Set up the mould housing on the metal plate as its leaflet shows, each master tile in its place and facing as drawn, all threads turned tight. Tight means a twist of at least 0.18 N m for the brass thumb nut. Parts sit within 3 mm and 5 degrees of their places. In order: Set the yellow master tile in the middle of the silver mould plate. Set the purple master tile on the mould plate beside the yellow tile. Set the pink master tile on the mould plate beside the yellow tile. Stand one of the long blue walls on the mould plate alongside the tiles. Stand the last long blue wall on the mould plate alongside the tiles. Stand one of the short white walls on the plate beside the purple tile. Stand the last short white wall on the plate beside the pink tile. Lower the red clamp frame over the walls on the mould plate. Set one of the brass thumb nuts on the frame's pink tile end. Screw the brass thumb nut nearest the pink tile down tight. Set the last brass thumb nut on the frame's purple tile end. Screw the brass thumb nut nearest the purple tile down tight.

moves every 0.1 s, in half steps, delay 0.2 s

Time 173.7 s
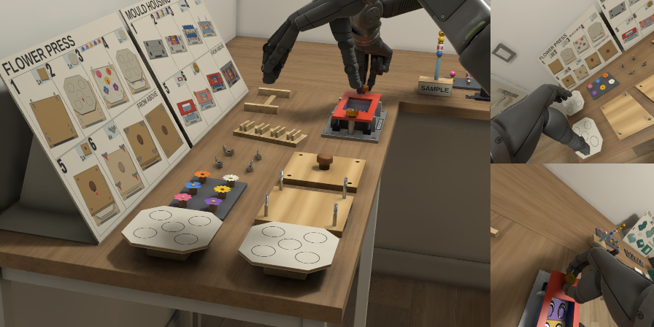C522 R570619678500600500545500589021t515528624i524564626m506564626r490543556l478542551e628559688 L524571516500600500597500474096t515512623i521394624m504394625r487393622l472396602e582559448

R504498499499382501500t500496500i500505500m500505500r500499502l500499501
R504496499500380500500t500497500m500504499r500500504l500500503e603516536
R503498500500378500500r500499504l500499503
R503498500500378500500i500500499m501500500l501498506
R503498503500388503500r500497504
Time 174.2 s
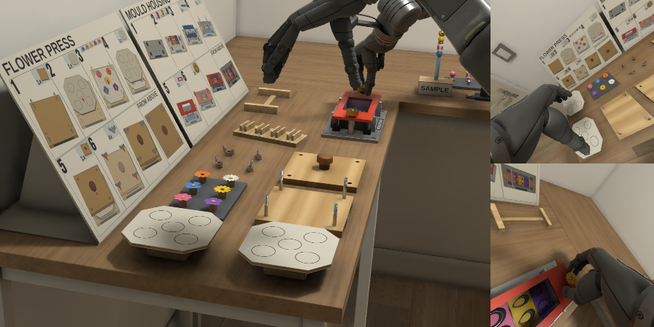C522 R570620678501600500449501586030t515524624i524570626m506570625r490542560l478541554e651562696 L525571516500600500597500474096t515512623i521394624m504394625r487393622l472396602e582559448

R503498503500396503500r500498504
R501498501499406501500r500499505l500500502
R501496501499412501500i500500501r500500502
R501496501499416501500r500500502e518504502
R500498503499420501500
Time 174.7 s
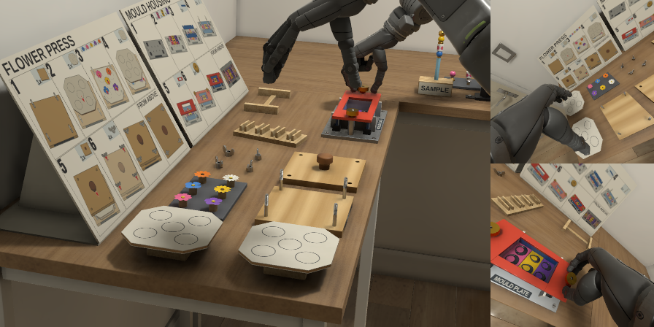C522 R570620678501600500401501512030t515524624i524569625m507569625r490540565l478539559e670570698 L524571516500600500597500474096t515512623i521394624m504394625r487393622l472396602e582559448

R500498503499420501500
R501500501500418500500l501500500
R500496500501412501500
R501496499501404501500
R501496499500394500500
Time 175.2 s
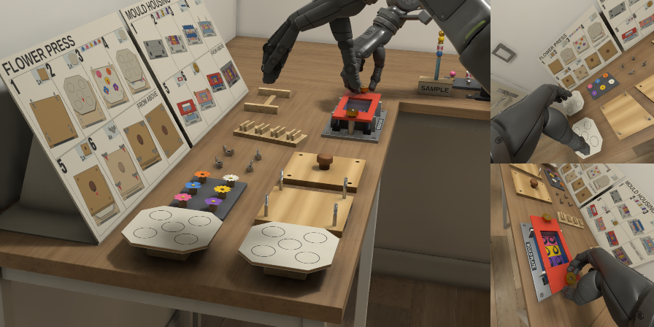C522 R570620679501600500419500441030t515524624i524569626m507569625r490540566l479539559e665569698 L524571516500600500597500474096t515512623i521394624m504394625r487393622l472396602e582559448

R501498499500384500500
R499498499500380500500
R500498497500378500500e383494469
R500496497500392500500t500504500i500495500m500496500e401484465
R501496499501438499500t500505500i500494500m500495500
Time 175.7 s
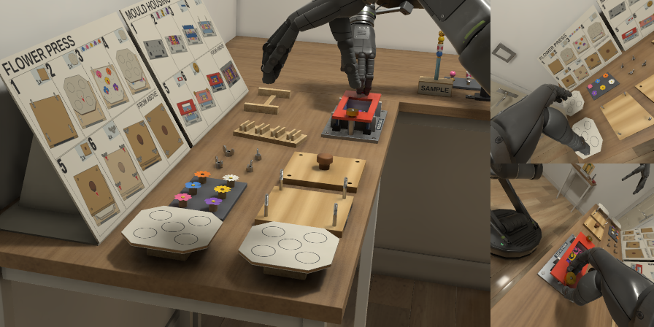C522 R570620678500600499510499400030t515524624i524569626m507569625r490540566l479539559e639568694 L524571516500600500597500474096t515512623i521394624m504394625r487393622l472396602e582559448

R503496500501478499500t500505500i500493500m500494500
Rt500504500i500498500m500494500
Rt500499500i500499499m500497500
R501500501501502499500t501507498i499494498m500497498r500500499
R503500500501518499500t502515495i499490497m499493496r500500497l500500498
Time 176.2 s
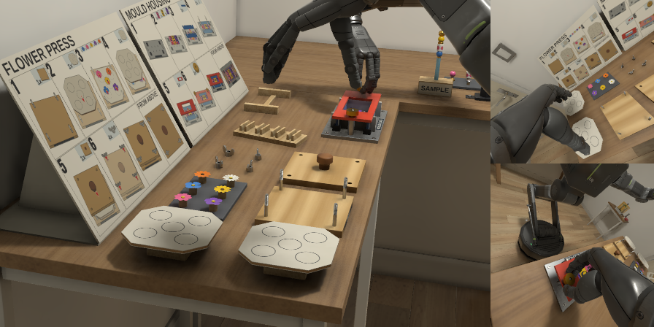C522 R570619678500600499537499407021t514528625i524564626m507563626r490540566l479539559e632566691 L525571516500600500597500474096t515512623i521394624m504394625r487393622l472396602e582559448

R504500501501560501500t503522493i498487496m499490495
R504498501501600501500r500500497l501500497e593506532
R504498501500620500500r500500497
R504498501499620501500i498488496r500500497l501501498e614504522
R503498500500614503500r500500497l500500498
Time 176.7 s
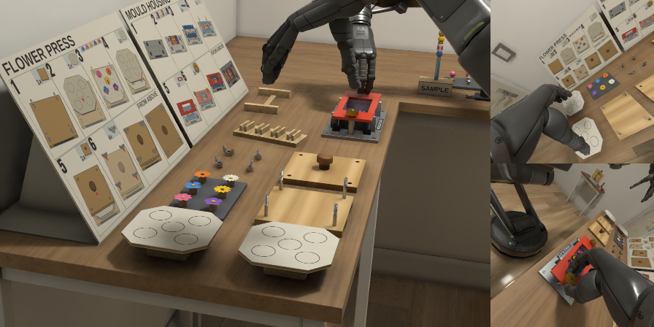C522 R570620678501600501477501403017t513530624i524563625m506563625r490540562l479539556e648568696 L525571516500600500597500474096t515512623i521394624m504394625r487393622l472396602e582559448

R504498499500606503500
R504498499499598501500t505519494m500490496r500501497l500500498
R503498497499590501500
R503498497500588500500
R503498497500586500500r500501498l500501498
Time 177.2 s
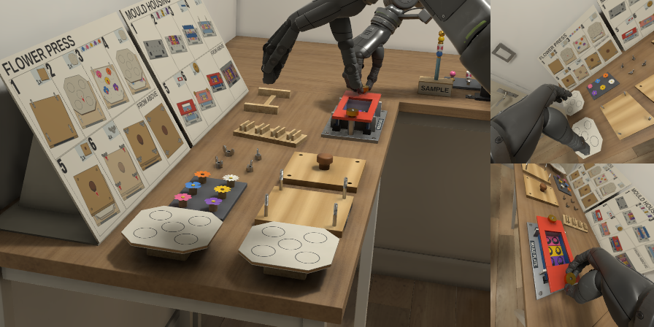C522 R570620678500600500408500460017t513530624i524563625m506563625r490540558l479540553e669570698 L524571516500600500597500474096t515512623i521394624m504394625r487393622l472396602e582559448

R503498497501584501500
R503498497501586501500
R503498497500590500500t506519494r500502499l500501499
R503498497500596500500
R501498496501604499500e415474496
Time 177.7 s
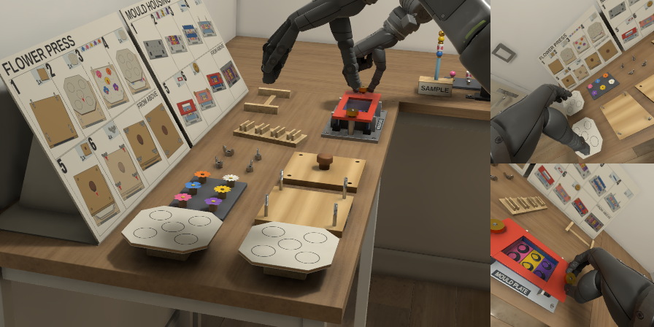C522 R570620678500600499407500537017t514530624i524563625m506563625r490542556l478541551e668570698 L524571516500600500597500474096t515512623i521394624m504394625r487393622l472396602e582559448

R501498496501614499500
R500498497501622499500e381466479
R500498497501622499500e379468468
R500498497501622499500e384468459
R500498497501624499500e396452451
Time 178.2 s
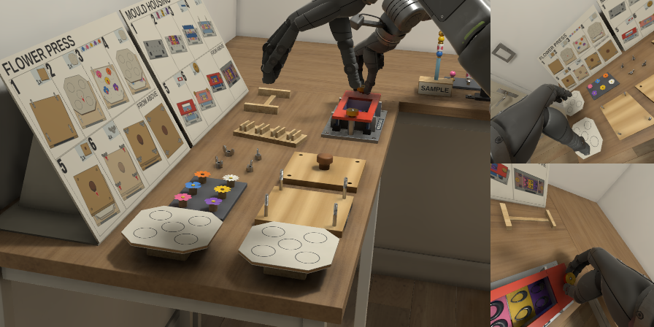C522 R570620678500600499483501598017t515530624i524563625m506562625r490543556l478542551e643563694 L524571516500600500597500474096t515512623i521394624m504394625r487393622l472396602e582559449

R500498497501598499500e423452455
R499496499501550499500
R500496500500514500500
hold
hold
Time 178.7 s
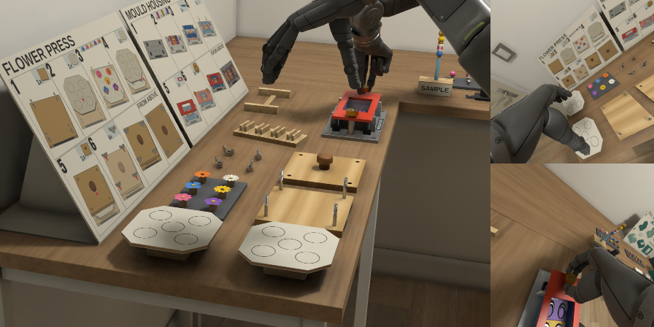C522 R570620678500600500547500588017t515530624i524563625m506562625r490543556l478542551e628555687 L524571516500600500597500474096t515512623i521394624m504394625r487393622l472396602e582559448

Rt502510497i499493498m500495498
Rt500499500i500499500m500499500
Ri500501500m500501500
R500498497500490500500t500499500i500502500m500502500
R501498499500450500500t501499500i500502500m500502500
R503498500500406500500t501498500i500502500m500502500
R503498500500382500500t500497500i500503500m500503500e590508538
R504498499500378500500
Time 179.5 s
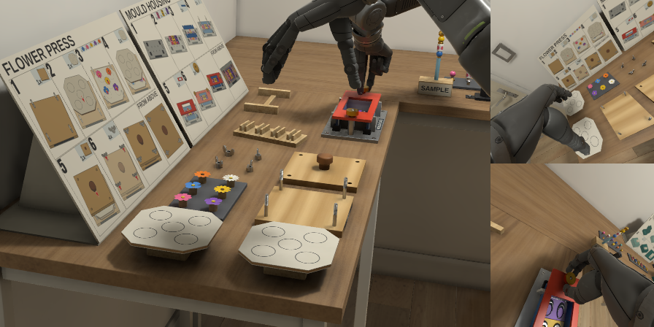C522 R570620678500600500525500597023t515528624i525566626m506566625r490543556l478542551e634556690 L524571516500600500597500474096t515512623i521394624m504394625r487393622l472396602e582559448

R504498499499378501500i500503500r500499502l500499501
R504500501499380501500i499501500r500498504l500499503e620542525
R503498503500388503500r500499503l501498506
R503498500501400501500r500499506
R501498501500408500500m500501500l500500502
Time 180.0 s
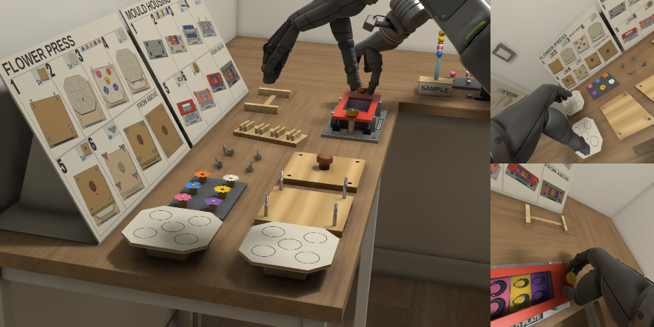C522 R570620678501600500425501566029t515525624i524569626m506568625r490541559l478540553e662564697 L525571516500600500597500474096t515512623i521394624m504394625r487393622l472396602e582559448

R501498501499414501500r500499504l500500502
R501498501499418501500l501499502
R501498501499420501500r500500502l501499503
R501498501500418500500
R501498501500418500500
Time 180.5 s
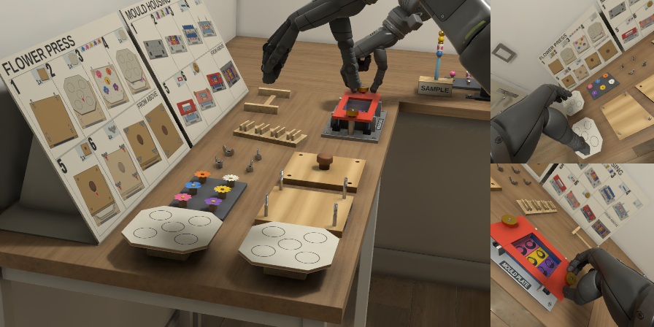C522 R570620678501600500400501491029t515525624i524569626m506569625r491540564l479539558e671569697 L524571516500600500597500474096t515512623i521394624m504394625r487393622l472396602e582559448

R500498500500414500500
R500496500500404500500e438506499 Le499500499
R501496499500394503500
R501500499499384501500
R499496499500380500500
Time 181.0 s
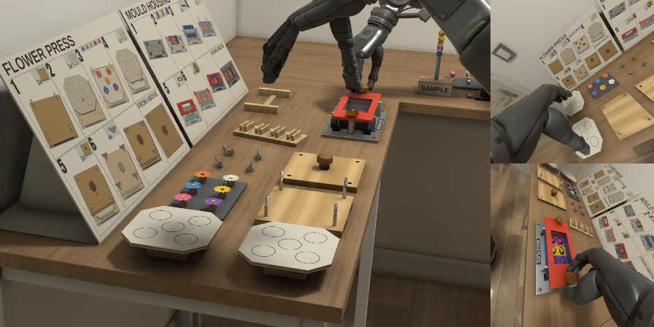C522 R570620679501600500437501423029t515525624i524569626m506569625r491540566l479539559e657569697 L524571516500600500597500474096t515512623i521394624m504394625r487393622l472396602e582559448

R500498497500378500500e383490469
R500496497500388500500t500503500i500495500m500496500e397482464
R501496499503432500500t500504500i500493500m500495500
Ri500493500m500495500
Rt500504500i500498499m500495500
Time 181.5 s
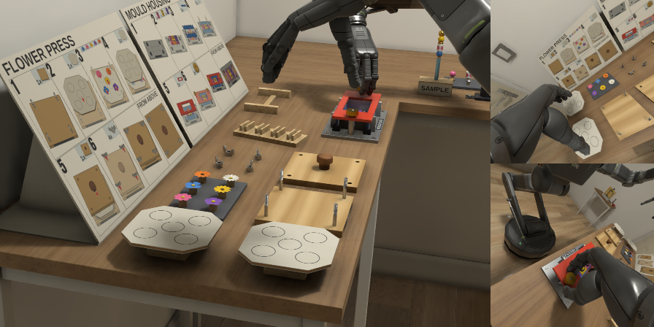C522 R570620678500600499533499406025t515526624i524566626m506567625r491540566l479539559e633567691 L524571516500600500597500474096t515512623i521394624m504394625r487393622l472396602e582559448

Rt500499500m500495500
R501498501500502500500t501504499i499495499m500498499
R501498501500514500500t502511497i499491498m500495497r499500498l500501498
R503500500500556500500t502519495i498488497m500491496r500500497
R503500500500598500500t502520493i498487496m499490495r500500497l501500497e585502529
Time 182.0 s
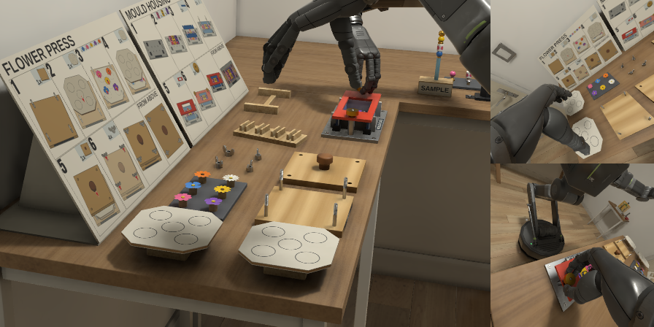C522 R570619678500600500535500407020t515528624i524563626m506564626r491540566l479539559e633567691 L524571516500600500597500474096t515512623i521394624m504394625r487393622l472396602e582559448

R504498501500618500500t503520493m499490496r500500497l501500498
R504498501500620500500r500500497l501500498
R503498500500614500500r500500497l500500498
R503498500500608503500t504519494i497487496r500500497l500500498
R504498499500600503500
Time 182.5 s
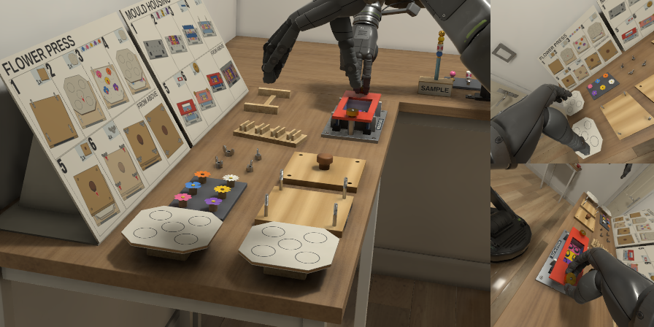C522 R570620678501600500450501414017t514531624i525562626m506563625r490540561l479539555e658569697 L525571516500600500597500474096t515512623i521394624m504394625r487393622l472396602e582559448

R504498499500590503500r500501497l500501498
R503498497500586500500
R503498497500586500500
R503498497500586500500r499501499l500501499e504492501
R503498497500584500500
